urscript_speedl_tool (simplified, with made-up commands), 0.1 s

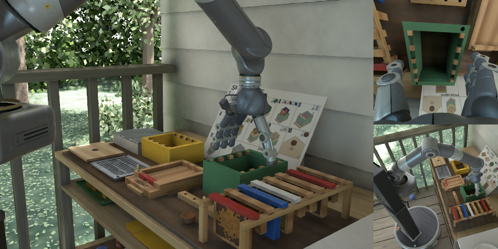R 163 306 1015, -1 100 1, -59 -2 80, 152, tips 0 -92 176, 30 91 178, 0 91 178, -30 90 178. Base. Camera 445, 0 23 97, 100 0 0

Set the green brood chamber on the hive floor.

speedl(in_tool([-0.001, -0.001, 0.031, 0.00, 0.00, 0.00]), a=5)
rq_move(0)
set_thumb([0.000, 0.000, 0.000])
set_index([0.000, 0.000, 0.000])
set_middle([0.000, 0.000, 0.000])
set_ring([0.000, 0.000, 0.000])
set_base([0.000, 0.000, 0.00])
